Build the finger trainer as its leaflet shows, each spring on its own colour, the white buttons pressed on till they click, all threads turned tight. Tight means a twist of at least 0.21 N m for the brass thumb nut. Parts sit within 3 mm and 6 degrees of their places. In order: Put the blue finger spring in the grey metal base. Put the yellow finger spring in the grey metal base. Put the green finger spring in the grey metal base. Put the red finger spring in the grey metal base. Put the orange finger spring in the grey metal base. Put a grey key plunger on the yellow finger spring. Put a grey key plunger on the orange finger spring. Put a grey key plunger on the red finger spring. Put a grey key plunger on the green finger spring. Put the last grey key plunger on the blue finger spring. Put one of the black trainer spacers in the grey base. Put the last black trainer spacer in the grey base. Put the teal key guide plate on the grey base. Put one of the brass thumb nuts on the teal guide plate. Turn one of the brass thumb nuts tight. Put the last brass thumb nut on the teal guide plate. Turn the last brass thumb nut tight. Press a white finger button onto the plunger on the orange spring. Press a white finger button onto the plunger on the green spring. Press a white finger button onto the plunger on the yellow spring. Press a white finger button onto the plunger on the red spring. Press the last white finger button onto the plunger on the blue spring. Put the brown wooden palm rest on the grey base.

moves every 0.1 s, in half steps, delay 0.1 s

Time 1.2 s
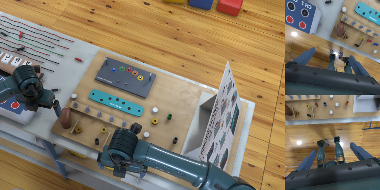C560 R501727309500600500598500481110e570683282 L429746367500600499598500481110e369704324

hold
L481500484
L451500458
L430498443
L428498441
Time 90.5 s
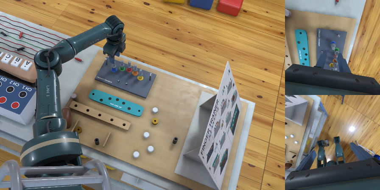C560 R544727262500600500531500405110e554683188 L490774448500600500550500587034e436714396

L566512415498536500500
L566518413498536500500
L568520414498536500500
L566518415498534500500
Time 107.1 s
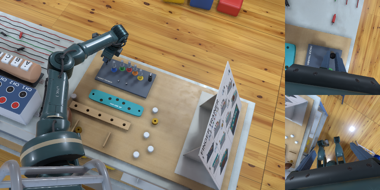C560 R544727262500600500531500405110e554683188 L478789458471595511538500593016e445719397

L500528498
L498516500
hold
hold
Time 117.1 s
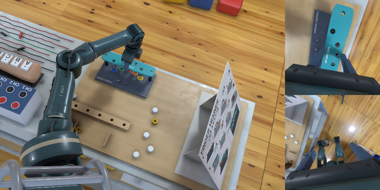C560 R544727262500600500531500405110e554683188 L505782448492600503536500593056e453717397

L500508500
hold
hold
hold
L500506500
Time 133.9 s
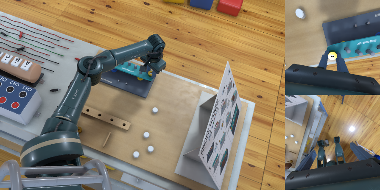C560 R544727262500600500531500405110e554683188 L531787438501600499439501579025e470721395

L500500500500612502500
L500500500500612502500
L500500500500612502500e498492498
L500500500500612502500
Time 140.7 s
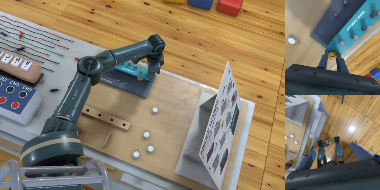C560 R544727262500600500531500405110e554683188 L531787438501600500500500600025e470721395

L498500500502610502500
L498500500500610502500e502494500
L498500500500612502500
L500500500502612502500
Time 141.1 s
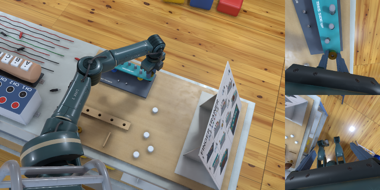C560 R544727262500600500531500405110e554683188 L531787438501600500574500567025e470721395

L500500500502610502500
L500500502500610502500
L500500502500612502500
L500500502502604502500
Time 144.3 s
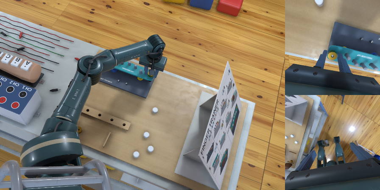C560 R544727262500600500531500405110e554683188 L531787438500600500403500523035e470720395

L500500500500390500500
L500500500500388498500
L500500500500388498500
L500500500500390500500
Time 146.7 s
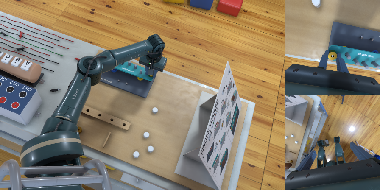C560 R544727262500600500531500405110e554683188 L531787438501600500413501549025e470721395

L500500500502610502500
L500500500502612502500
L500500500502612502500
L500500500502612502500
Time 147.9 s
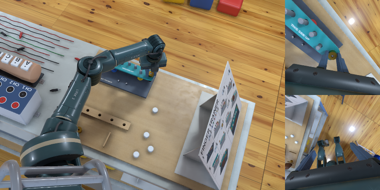C560 R544727262500600500531500405110e554683188 L531787438501600500600499509025e470721395

L500500500500604502500
L500500500500564502500
L500500500502522502500
hold
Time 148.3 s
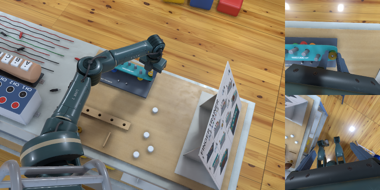C560 R544727262500600500531500405110e554683188 L531787438501600500582499443025e470722395

hold
L500500500500500502510
hold
hold
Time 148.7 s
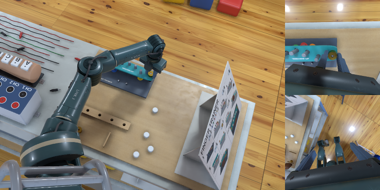C560 R544727262500600500531500405110e554683188 L531787438500600499581499442033e470722395

hold
L500500500500492500500
L500500500500452500500
L500500500502410498500
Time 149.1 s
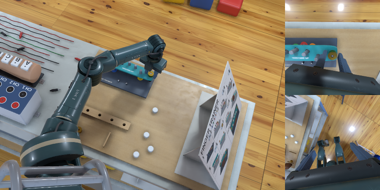C560 R544727262500600500531500405110e554683188 L531787438500600499585500448035e470722395

L500500500502390498500
L498500500500388498500e498494502
L500500500500388500500
L500500500500388498500
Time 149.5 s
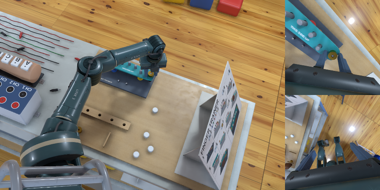C560 R544727262500600500531500405110e554683188 L531787438500600500596500526035e470721395

L500500500500388498500
L498500502500386498500
L500500500500388498500
L500500500500388500500
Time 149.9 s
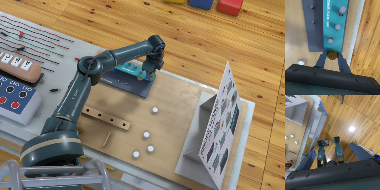C560 R544727262500600500531500405110e554683188 L531787438500600500543500590035e470721395

L500500500500388500500
L500500500500388498500
L500500500500388498500e502494502
L500500500500388498500
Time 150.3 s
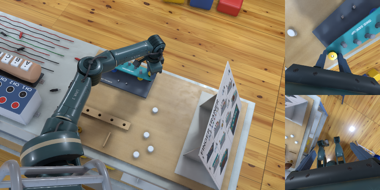C560 R544727262500600500531500405110e554683188 L531787438500600500460500592035e470721395

L502500500500388498500
L500500500500386500500
L500500500500388500500
L500500500500388500500
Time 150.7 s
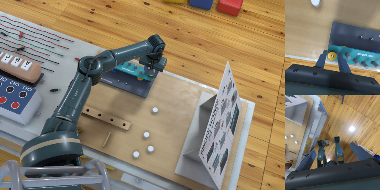C560 R544727262500600500531500405110e554683188 L531787438500600500404500530035e470721395

L500500500500388498500
L500500498502390498500
L500500500500388500500
L500500500500394500485
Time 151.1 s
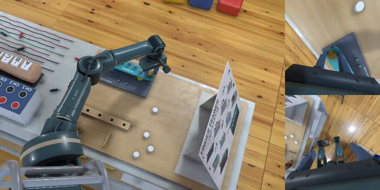C560 R544727262500600500531500405110e554683188 L531787438500600500415500448035e470721395

L500500500500434500500
hold
hold
L500500500500500500500
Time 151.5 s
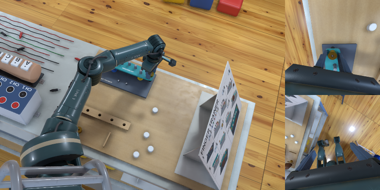C560 R544727262500600500531500405110e554683188 L531787438500600500442500419035e470721395

hold
hold
hold
L500500500500508500494
L500500500500544500500
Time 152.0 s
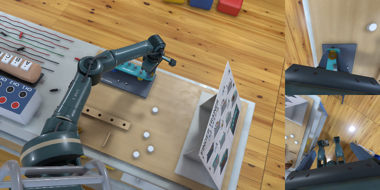C560 R544727262500600500531500405110e554683188 L531787438500600500442500418025e470721395

L500500500500584500500
L500500500500600502500e500494498
L500500500500604502500
L500500500500606502500
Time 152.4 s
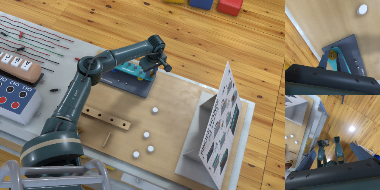C560 R544727262500600500531500405110e554683188 L531787438500600500409500458025e470721395

L500500500500604502500
L500500500500604502500
L500500500500604502500
L500500500500606502500
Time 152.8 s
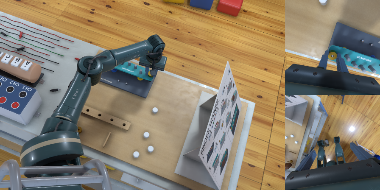C560 R544727262500600500531500405110e554683188 L531787438501600500407501536025e470721395

L500500500502604502500
L500500500502604502500
L500500500502604502500
L500500500502604502500
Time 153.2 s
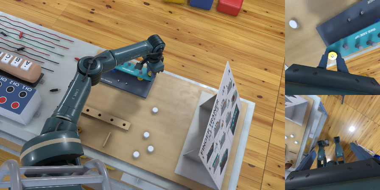C560 R544727262500600500531500405110e554683188 L531787438501600500461501592025e470721395

L500500500502606502500
L500500500500606502500
L500500500500604502500
L500500500500604502500
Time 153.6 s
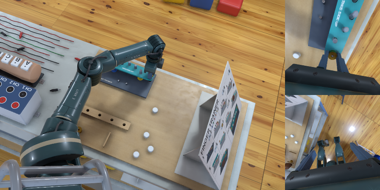C560 R544727262500600500531500405110e554683188 L531787438500600500539500592025e470721395

L500500500500600502500
L500500500500584502500
L500500500500568502500
L500500500500558502500
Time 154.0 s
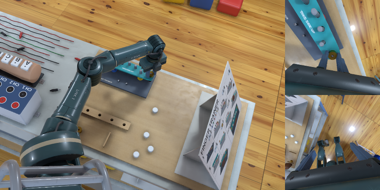C560 R544727262500600500531500405110e554683188 L531787438500600500590500543025e470722395

L500500500500558502500
L500500500500558502500e500492498
L500500500500558500500
L500500500500560500504
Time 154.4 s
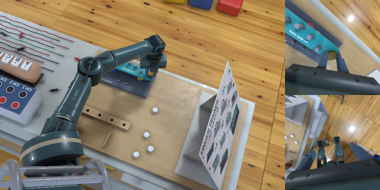C560 R544727262500600500531500405110e554683188 L531787438500600500600500502026e470721395

L500500500500556500500
L500500500500536500500
hold
hold
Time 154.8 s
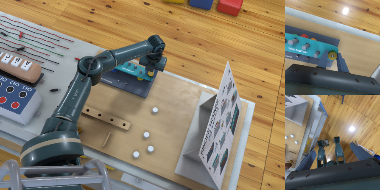C560 R544727262500600500531500405110e554683188 L531787438500600500594500466027e470721395

hold
hold
L500500500500500502510
L500500500500500502508
hold
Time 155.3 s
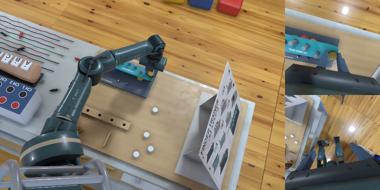C560 R544727262500600500531500405110e554683188 L531787438500600500594500465032e470721395

hold
L500490500
L500474500500496500500
L500448500500488500507
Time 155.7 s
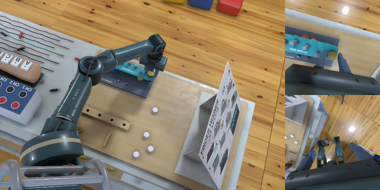C560 R544727262500600500531500405110e554683188 L531786438500600500594500465035e471721395

L500418500498480500500
L488414489498470500500
L468432469496460499500
L444466452496456501500
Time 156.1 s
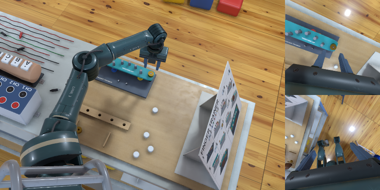C560 R544727262500600500531500405110e554683188 L529770436500600499599500483042e467715396

L430502441494454501500
L424526434494456499500
L422532431494456499500
L420532431494456499500
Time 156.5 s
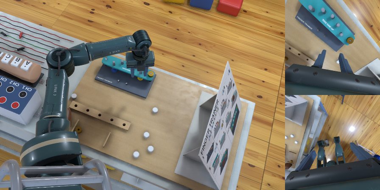C560 R544727262500600500531500405110e554683188 L514770423501600495599500517042e446714397

L420532431494456499500
L422530431493454496500e405494475
L422530431493454496500e409494467
L422530431495456497500e412494462
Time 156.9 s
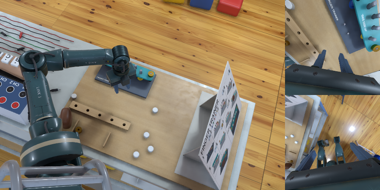C560 R544727262500600500531500405110e554683188 L497777409505600493587499550042e425713393

L424530432495456497500
L424530432495456497500
L422530433495456497500
L424528434497456495500e426484434
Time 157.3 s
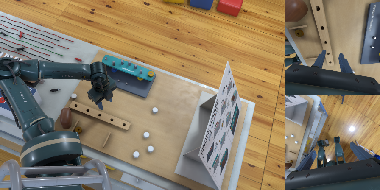C560 R544727262500600500531500405110e554683188 L480784394509599492565500576042e406711383

L424530434497456495500e427488426
L425528436497458495500
L427526438497458495500
L437524447496462497500
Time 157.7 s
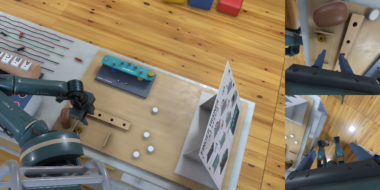C560 R544727262500600500531500405110e554683188 L463791380515599495537499593042e389707367

L457516463498474498500
L476510479498486500500
L489504492
L498500498
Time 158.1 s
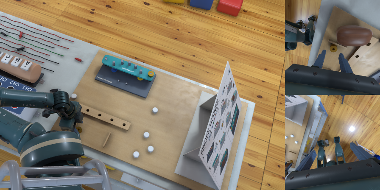C560 R544727262500600500531500405110e554683188 L454794372517598496520500598042e382703354

L500500500500500500500
hold
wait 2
L501506504e506490511
L501514506e512486521
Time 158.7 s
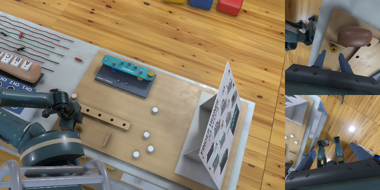C560 R544727262500600500531500405110e554683188 L454794372517598496520500598042e382703354

L499520504e512490521
L498520500e513492519
L498520498
L500518500
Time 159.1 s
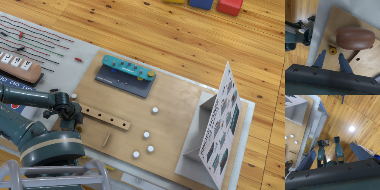C560 R544727262500600500531500405110e554683188 L454798373517599496520500598042e385700358

L502514500
L502508500
hold
hold
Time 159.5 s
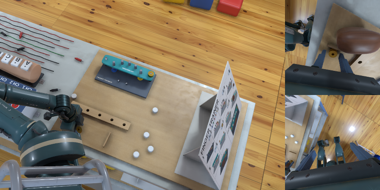C560 R544727262500600500531500405110e554683188 L454801373517599497520500598042e386702361

L500500500500500500460
L500500500500500500460
L500500500500500500460
hold
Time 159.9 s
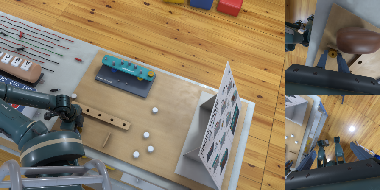C560 R544727262500600500531500405110e554683188 L454801373517599497520500598027e386702361

hold
hold
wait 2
L500484502
L500466508
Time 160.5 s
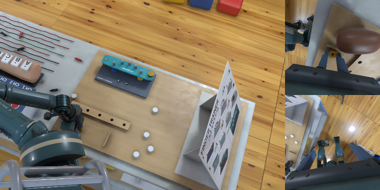C560 R544727262500600500531500405110e554683188 L454801373517599496520500598026e386702361

L506452530e495486487
L513446556e500494498
L519456577e511504518
L523470588e523512537
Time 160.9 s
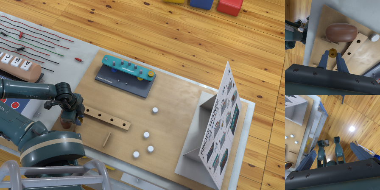C560 R544727262500600500531500405110e554683188 L456790382517598496520500598026e385699359

L526478595502500500500e526518544
L525484597e531520547
L525486597e535518548
L525486597e541518549
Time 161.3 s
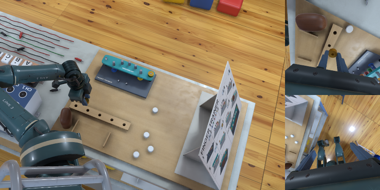C560 R544727262500600500531500405110e554683188 L462785403517598496520500598026e391702368

L523484597502498502500e543518548
L523484597e546520546
L525484597
L525486597
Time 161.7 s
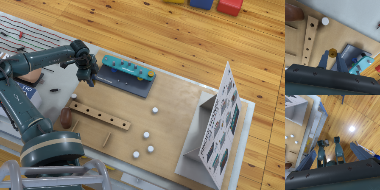C560 R544727262500600500531500405110e554683188 L467781424517599496519501598026e400707378

L525486597
L523486597
L522486594
L521486590
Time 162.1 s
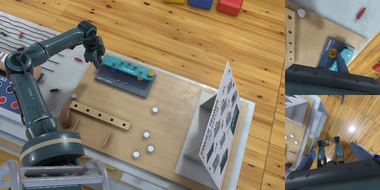C560 R544727262500600500531500405110e554683188 L473778445517598496519501598026e415710388

L517490569
L511494545
L503496523
hold
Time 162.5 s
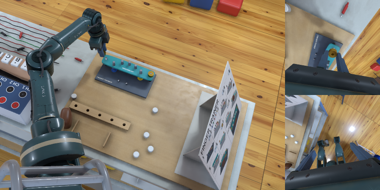C560 R544727262500600500531500405110e554683188 L476776458517598496519500598026e429714394

hold
hold
L512512500
L523524498
L518526500
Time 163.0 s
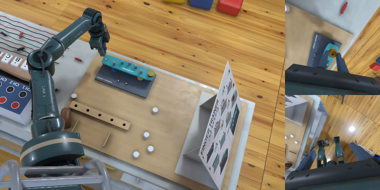C560 R544727262500600500531500405110e554683188 L477777458517598497519500598026e431714395

L506520501
L498514500
L500512498
L500514498
